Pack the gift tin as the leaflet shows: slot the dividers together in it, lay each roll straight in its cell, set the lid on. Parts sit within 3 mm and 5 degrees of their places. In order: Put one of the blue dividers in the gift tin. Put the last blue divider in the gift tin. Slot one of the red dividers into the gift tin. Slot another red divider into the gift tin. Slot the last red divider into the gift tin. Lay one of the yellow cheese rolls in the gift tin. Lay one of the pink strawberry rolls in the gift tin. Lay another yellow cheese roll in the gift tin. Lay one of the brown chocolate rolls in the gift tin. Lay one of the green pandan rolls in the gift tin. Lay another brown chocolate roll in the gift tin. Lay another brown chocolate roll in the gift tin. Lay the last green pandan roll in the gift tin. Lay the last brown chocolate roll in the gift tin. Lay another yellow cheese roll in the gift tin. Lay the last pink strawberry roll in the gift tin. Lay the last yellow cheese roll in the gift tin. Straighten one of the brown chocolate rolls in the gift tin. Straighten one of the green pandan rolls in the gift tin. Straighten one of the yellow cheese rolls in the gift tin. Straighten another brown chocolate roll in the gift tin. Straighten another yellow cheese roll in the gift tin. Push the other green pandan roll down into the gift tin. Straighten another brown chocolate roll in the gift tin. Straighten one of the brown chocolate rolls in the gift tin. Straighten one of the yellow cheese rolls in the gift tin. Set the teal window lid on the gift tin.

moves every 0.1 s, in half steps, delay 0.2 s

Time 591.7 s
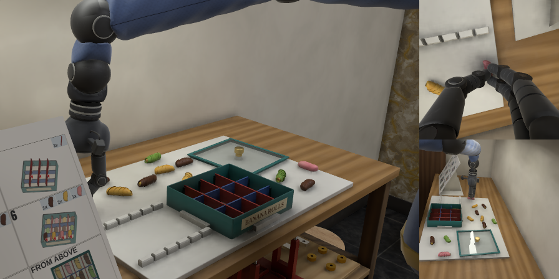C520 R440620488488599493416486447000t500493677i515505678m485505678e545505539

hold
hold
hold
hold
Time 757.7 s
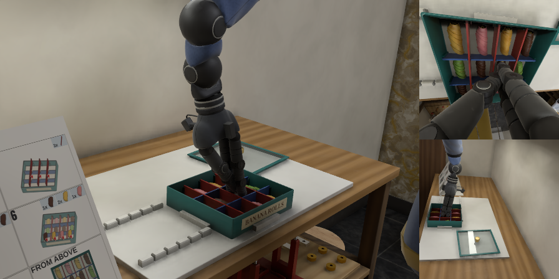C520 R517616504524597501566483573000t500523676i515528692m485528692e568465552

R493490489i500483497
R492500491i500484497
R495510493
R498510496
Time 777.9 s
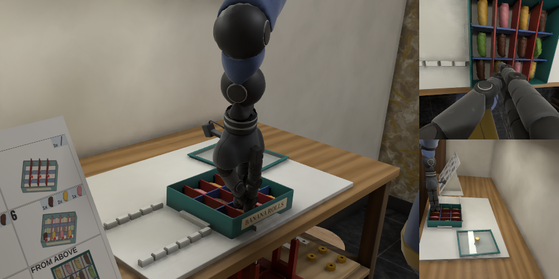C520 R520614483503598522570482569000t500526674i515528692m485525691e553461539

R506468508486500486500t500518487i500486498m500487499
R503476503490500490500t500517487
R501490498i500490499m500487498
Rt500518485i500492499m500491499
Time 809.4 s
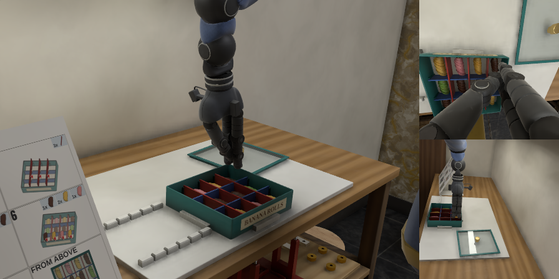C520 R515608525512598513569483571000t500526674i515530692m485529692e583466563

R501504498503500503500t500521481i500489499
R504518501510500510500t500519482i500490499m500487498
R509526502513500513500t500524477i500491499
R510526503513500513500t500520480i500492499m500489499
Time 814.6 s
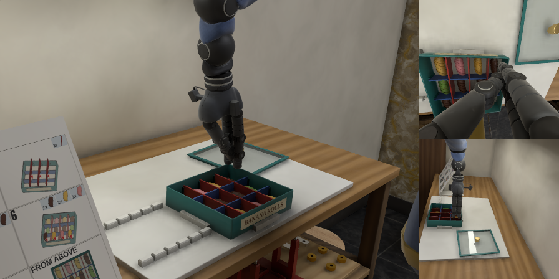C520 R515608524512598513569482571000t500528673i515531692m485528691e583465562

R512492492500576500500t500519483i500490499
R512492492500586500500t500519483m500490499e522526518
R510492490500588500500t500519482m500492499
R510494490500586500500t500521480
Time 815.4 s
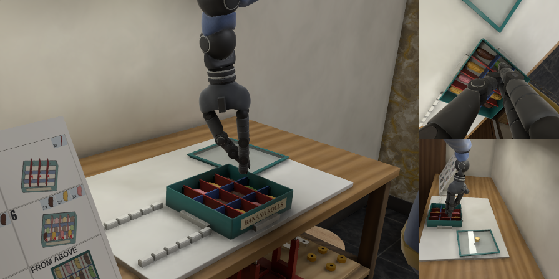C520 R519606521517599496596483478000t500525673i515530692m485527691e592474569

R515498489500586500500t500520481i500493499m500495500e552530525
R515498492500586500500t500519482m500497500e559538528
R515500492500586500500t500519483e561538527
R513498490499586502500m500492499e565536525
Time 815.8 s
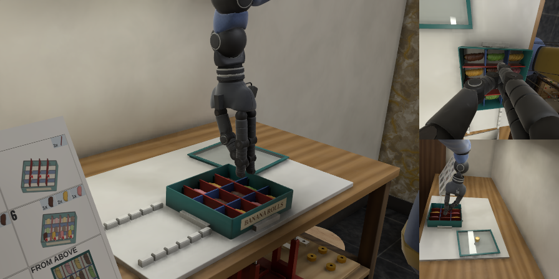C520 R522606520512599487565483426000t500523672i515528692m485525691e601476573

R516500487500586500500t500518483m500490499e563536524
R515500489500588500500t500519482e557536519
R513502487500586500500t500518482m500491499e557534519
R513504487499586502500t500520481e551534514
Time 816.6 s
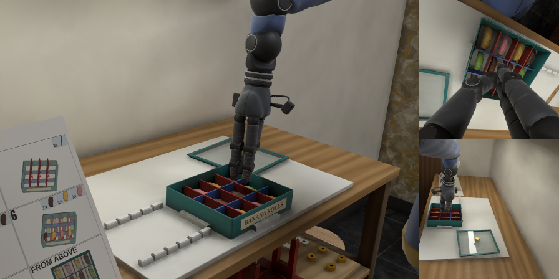C520 R527607516491599485449483416000t500520672i515525691m485523691e623488581

Rt500520481
R500500497500500500500t500521481
hold
R504502501495500496500
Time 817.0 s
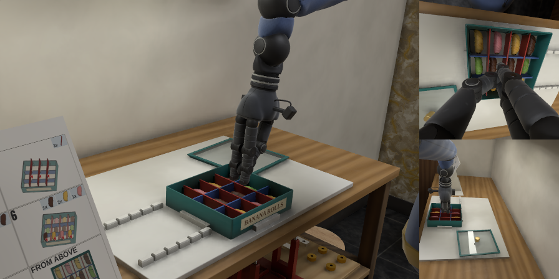C520 R528608516488599488431483429000t500520672i515525691m485523691e626491581

R510514510489500488500
R510524516483500483500
R507526514484500484500
R502524507489500488500t500522481
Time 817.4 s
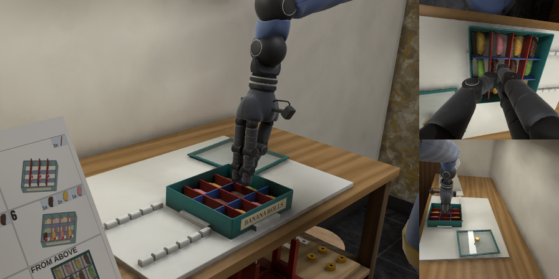C520 R530610517493598483430483430000t500520672i515525691m485523691e626492582

R502518501t500521482
R501514498t500521481
hold
R500500497t500522482i500495500m500492499
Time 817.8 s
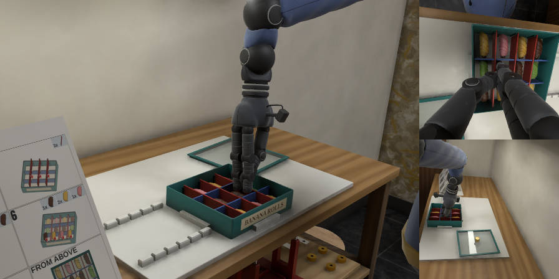C520 R530615518500597475429483432000t500521672i515525691m485524691e625496582

R498498496t500523483i500494499m500490499
R495498493t500524484
R494498492t500523485i500494499m500487498
R495496491i500491499m500485498
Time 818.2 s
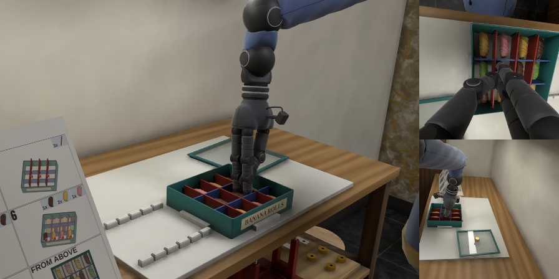C520 R530616518500597476429483432000t500522672i515525691m485525691e624496581

Rt500520486i500488499m500481497
R500494497t500521485i500488499m500479496
R501488498i500490499m500483498
R500482497503500503500t500521485i500488499m500484498e509488502
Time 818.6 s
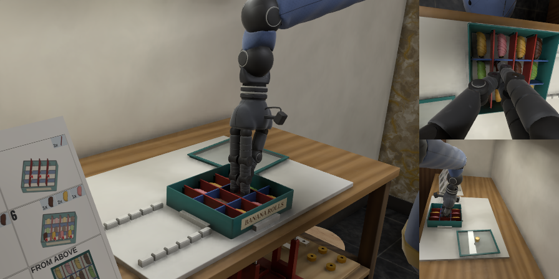C520 R529616517500597476429483432000t500525674i515528692m485527692e623496581

R499478492509500508500t500519486m500484498e512484502
R497472487513500513500t500519487m500484497e514480501
R496466486517500517500t500517487i500489499m500484498e520484504
R495468491516500516500i500490498m500486498e514486501
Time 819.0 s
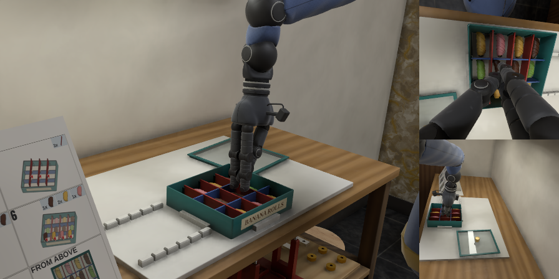C520 R529612517496598480430483431000t500526674i515529692m485528692e624494581

R499486492508500509500t500516486i500490499m500489498e514498501
Ri500491499m500485498
Rt500516486i500489499
Rt500518484i500491499
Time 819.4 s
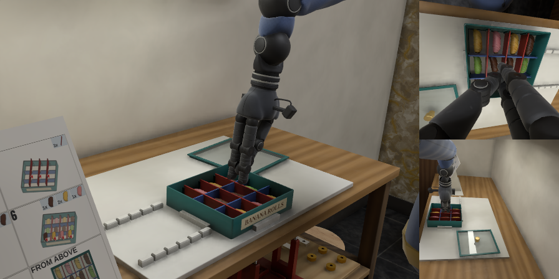C520 R528608515487598488431482430000t500525673i515528692m485529692e626490581

Rt500517484i500492499m500486498
R500500497498500499500t500519482i500491499
R495510496492500491500t500518483m500488499
R492520494486500483500t500520481i500493499m500489499
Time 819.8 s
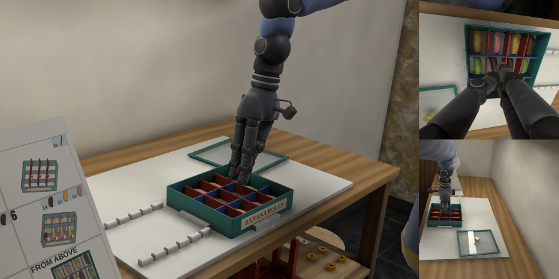C520 R528608515488598487431482430000t500523673i515528692m485527691e626491581

R489526494484500482500m500490499
R493524496486500486500t500521481
R497520497t500525477
R500516497t500522481
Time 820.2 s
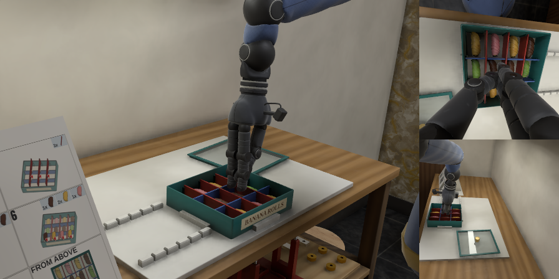C520 R527613515498597478429483431000t500522673i515527691m485525691e621494581

R500508497500500500500t500522480
Rt500523481i500492499m500490499
R501498498t500524481m500488498
R503498500t500524482i500491499m500486498
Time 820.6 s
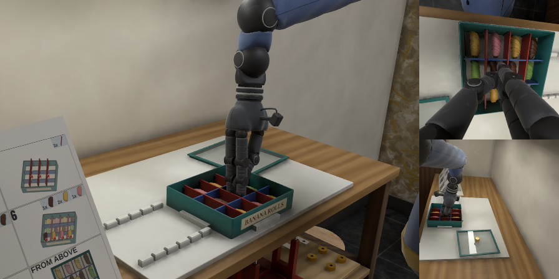C520 R527616515500597475429482432000t500522673i515527691m485525691e620496581

R504498501t500525482m500484497
R504498501t500524483i500490499m500481497
Rt500524483m500480496
R501496498t500522485m500477495
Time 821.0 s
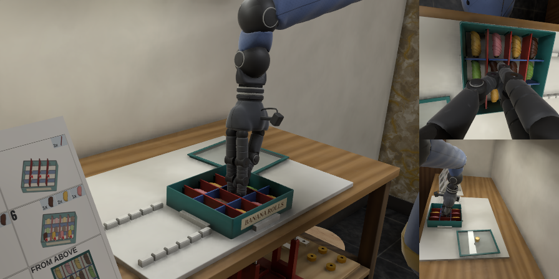C520 R527616515500597475429482432000t500524673i515528692m485525691e620496581

R500490497m500474494
R500484497t500520486m500475494
R503478497506500505500t500518488m500486498
R506474499512500510500m500491499e519480503
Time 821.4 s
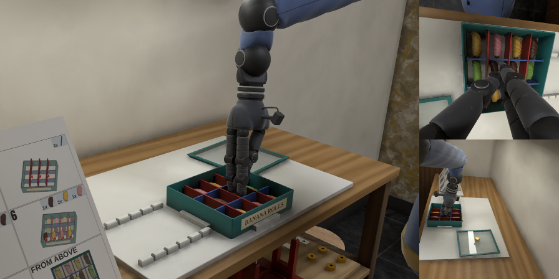C520 R527615515500597475429482432000t500526674i515529692m485525691e621496581

R508468499516500516500m500491499e529474503
R507468498517500517500t500515488i500488499m500490499
R505480497513500513500t500514489i500489498m500490499
R500488497t500514488i500489499
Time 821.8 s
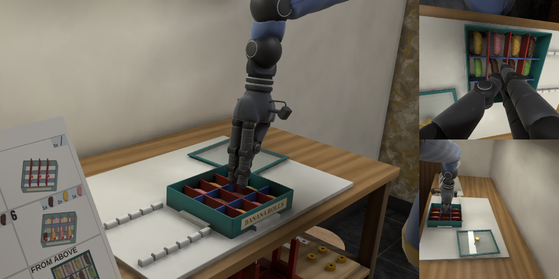C520 R529609516492598484430483430000t500527673i515530692m485528692e624492581

Rt500516486m500489499
Ri500488499m500489499
R501500498t500516485m500488499
R509510505506500505500t500517484i500490499m500487498
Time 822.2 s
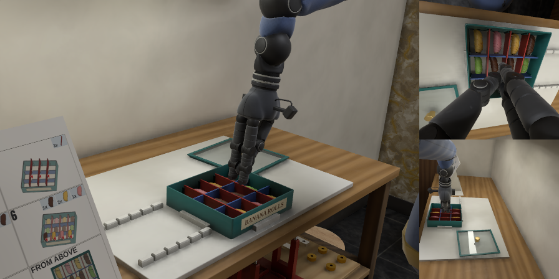C520 R529608516488598488431483430000t500525673i515529692m485528692e626490581

R517522511513500513500
R518528510514500514500t500518483
R515526504511500512500t500519482i500492499m500489499
R507520501508500506500i500493499
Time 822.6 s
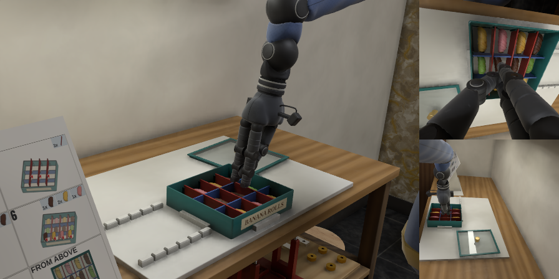C520 R531611518482598493432483429000t500523673i515527692m485527691e629492582

R501516498t500521480
R500508497502500501500t500523481i500492499m500490499
Rt500522483i500491499
R500500497t500522484m500489498
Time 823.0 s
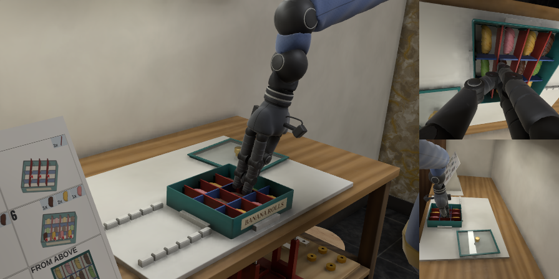C520 R531615518478598497433483428000t500522673i515527691m485525691e632496583

R498500496t500522485i500490499m500488498
R495498493
R495496493t500521486i500488498m500490499
Rt500524482i500485498m500490499
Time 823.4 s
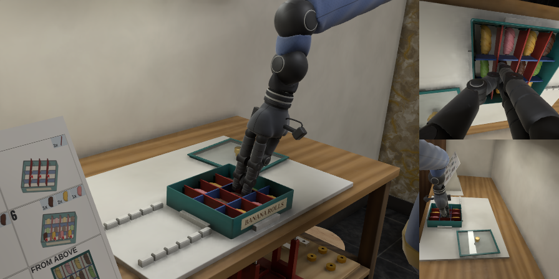C520 R531616518478597497433483428000t500524673i515528692m485525691e632497583

Rt500522484i500483498
R500492497i500481497m500485498
R500486497i500478496m500484498
R497480497495500496500t500521486i500479496
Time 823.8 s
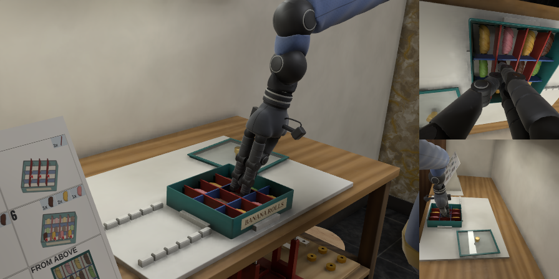C520 R531615518478598497433483428000t500526673i515529692m485529692e631497582

R492476494492500491500i500486498
R489468491487500487500i500486498e481476495
R489466488487500484500t500517488i500485498m500485498
R492476494490500490500i500485498
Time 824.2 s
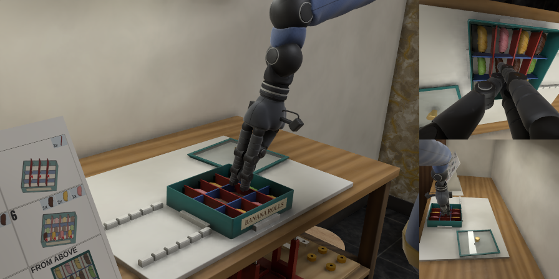C520 R530611517482598493432482428000t500528673i515528691m485530692e630494582

R497490495m500485498
Rm500487498
Rt500516488m500488499
R501500498t500516487i500485499m500490499
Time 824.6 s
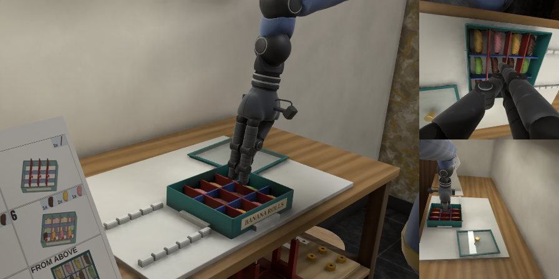C520 R529608516488598488431482429000t500528673i515529692m485529692e627491582

R507510504506500505500i500486499m500488498
R517522511513500513500t500517486m500485498
R518526510514500514500t500519485i500489499m500483498
R515526504513500513500i500493499m500483497
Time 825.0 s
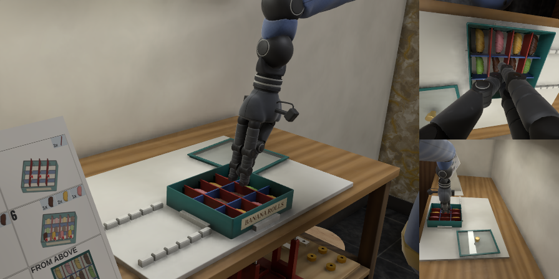C520 R530610517485598490432483429000t500526674i515529692m485530692e628491582

R506520499t500519485i500492499m500484498
R501516498t500519484i500490499m500485498
Rt500519484i500489499
R500500497t500519483i500490499m500486498
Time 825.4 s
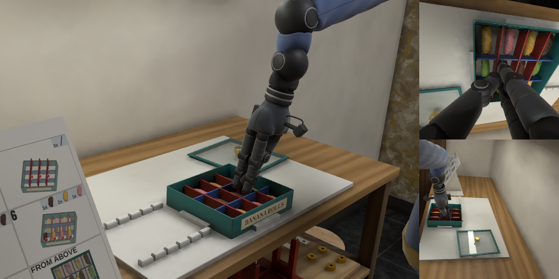C520 R532615518478598497433483428000t500525674i515530692m485529692e632496583

Rt500520483i500488499m500486498
R498498496t500521484i500486498m500485498
R497498495t500524482i500488499
R495498493t500520486i500490499m500485498
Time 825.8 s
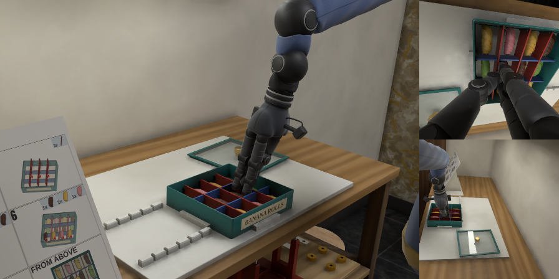C520 R532616518478598497433483428000t500524673i515528692m485528692e632497583

Ri500491499
Ri500487498m500484498
R501490498t500519487i500488499
R501484498e506488499
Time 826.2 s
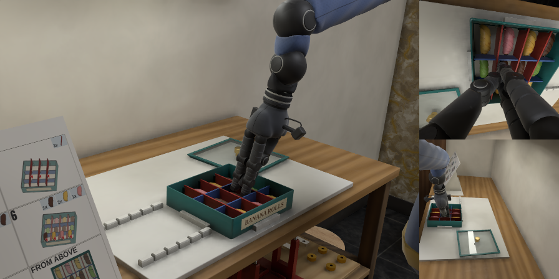C520 R531616518478598497433483428000t500525674i515529692m485528692e631497582

R497478495495500496500
R491476492492500491500t500519487i500487498m500484497
R488468490487500487500
R486466489486500486500
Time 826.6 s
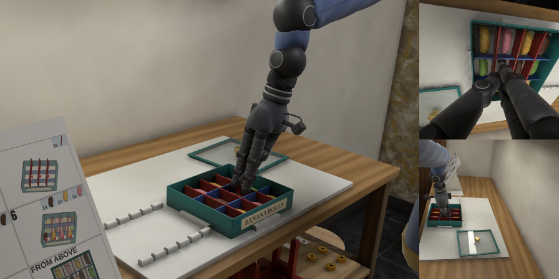C520 R531613518480598495433482428000t500525674i515529692m485528692e631495582

R492476491490502490500t500518488
hold
Ri500487499m500484498
Rt500517487
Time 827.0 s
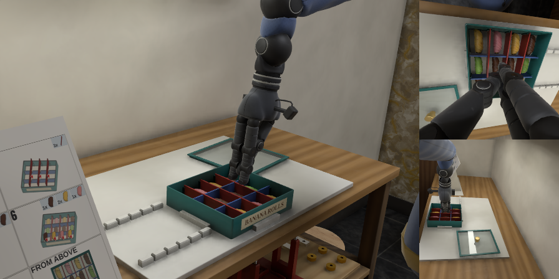C520 R529608516487598488431482430000t500525675i515529692m485528692e627491582

R499498494i500488499m500485498
R502496476t500516487
R506496455t500517485i500489499
R509496432t500517484i500490499m500486498e468498494
R511498418i500491499
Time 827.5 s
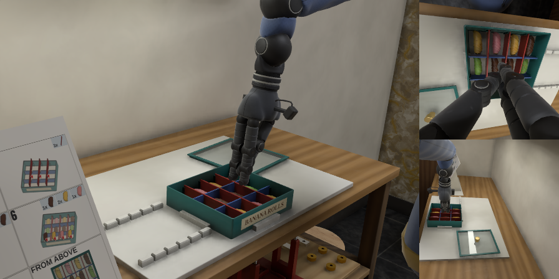C520 R529608514487598487431482430000t500525674i515528692m485528692e626491581

R509498424t500519483
R508502444t500525477m500488499
R504500470t500525477i500493499m500489499
Rt500519481
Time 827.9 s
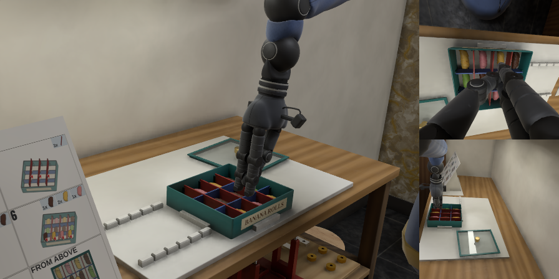C520 R531608500487598488431483430000t500523674i515527692m485527691e617491580

Rt500522479m500490499
R500496497t500521481
Rt500522480
Rt500523480
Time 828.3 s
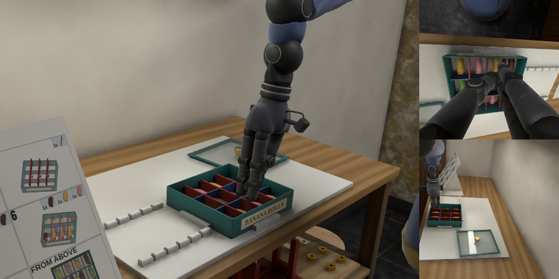C520 R531608496487598488431482430000t500522673i515527691m485525691e615492579

R498504496497498495500t500522480
R494516492487498487500t500523480
R489524491483500483500t500522480
R488526493484500484500t500523480
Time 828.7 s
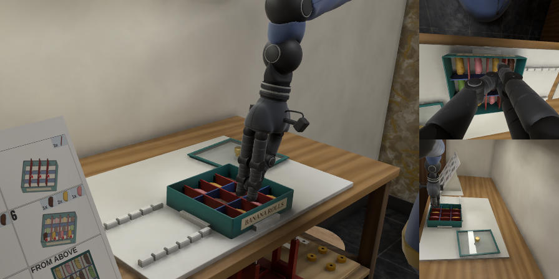C520 R531608496489598487431483430000t500522673i515527691m485525691e615492579

R493522496489500488500t500522480
R497518497
R500512497
R501506496
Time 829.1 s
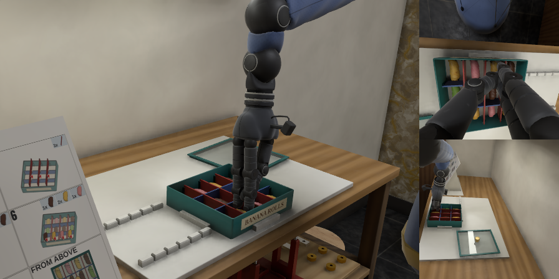C520 R529614495499597476429483431000t500522673i515527691m485525691e611497579

R501500498t500523481i500493499m500490499
R503498500t500524481i500492499m500487498e506492502
R503498500t500524483i500491499m500485497e506492502
R502498501t500524483m500483497e506502499
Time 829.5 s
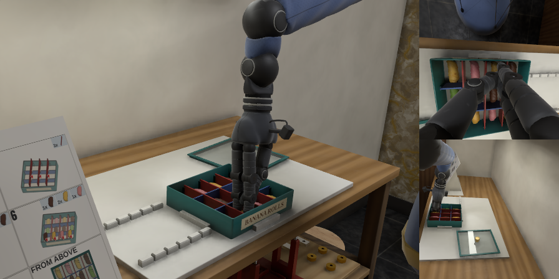C520 R529616495500597475429483432000t500522673i515527691m485525691e611498579

R503498500t500524483i500490499m500481497
Ri500489499
R500492497t500520486m500477495
R500490497t500521485i500488499m500473494
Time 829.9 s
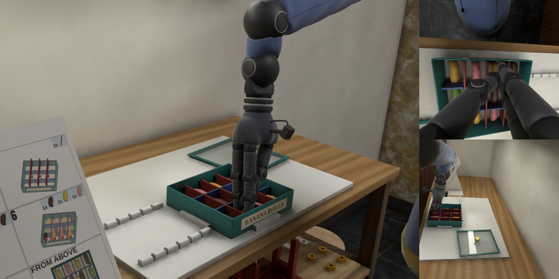C520 R530616495500597476429483432000t500525673i515529692m485526691e612498579

R500482497503500503500t500520486
R504476498509500508500t500518487i500488499m500486498
R508472499514500514500t500518488i500489499m500489498
R508468499517500517500t500518487m500490499
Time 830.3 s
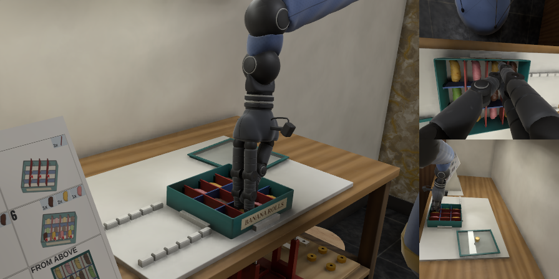C520 R530614495499597476429483431000t500526674i515529692m485525691e612496579

R506472499516500516500t500517487m500489499
R503484497t500515488i500489499m500485498
R501494498t500515487i500490499m500486498
Rt500516485m500485498
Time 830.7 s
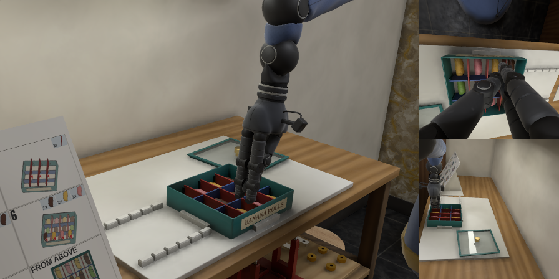C520 R531608496489598487431482430000t500526674i515530692m485529692e615492579

Ri500490499
R489498501t500518483m500487498
R468496510e485492496
R441496521t500519483i500492499
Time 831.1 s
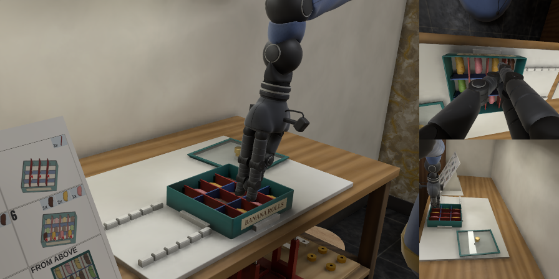C520 R531608496488598487431482429000t500524674i515528692m485527692e615492579

R418496533t500520481i500493499m500489499
R407498537t500521480m500490499
R402496540t500525477e455500486
R412498534t500521482e457498486
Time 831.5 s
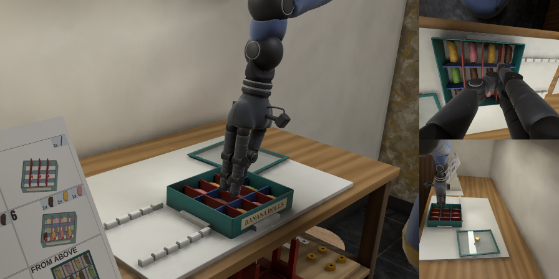C520 R520608500488598487431483429000t500522673i515527692m485525691e609491578

R431500526t500523479e462500487
R459498515
R483496504t500522480
Rt500523480
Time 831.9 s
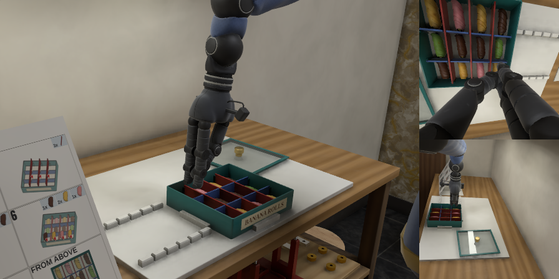C520 R502608508489599487431483429000t500522673i515527691m485524691e600490575

Rt500522480
R500498497t500523480
R502504501497500495500t500522480
R508516506489500488500t500523480
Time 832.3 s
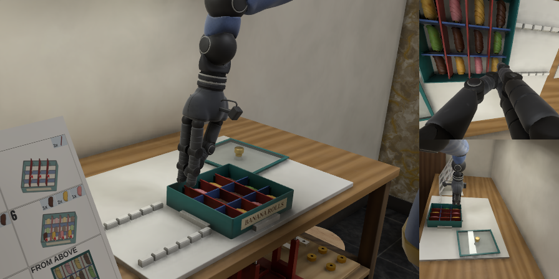C520 R500608509488598487431483429000t500522673i515527691m485524691e598490574

R510524510484500484500t500522480
R508528512484500484500t500523480
R504524508489500488500t500522480
R502520501t500523480
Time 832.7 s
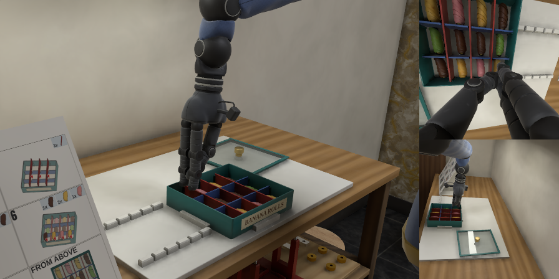C520 R501611510495598481430483431000t500522673i515527691m485524691e598493574

R501514496t500522480
Rt500523480
Rt500523481i500493499m500490499
R500498497t500524481i500492499m500489498
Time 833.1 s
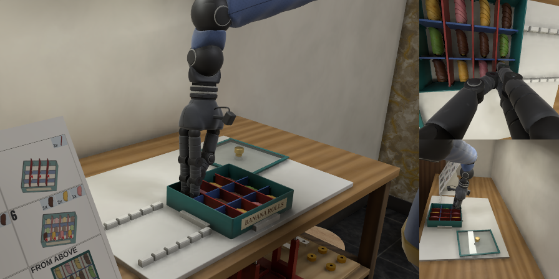C520 R502616511500597476429483431000t500522673i515527691m485525691e597496574

R498500496t500524483m500488498
R497498495t500525482i500491499m500487498
Rt500524483i500490499m500487498
Rt500525482i500487498m500485498
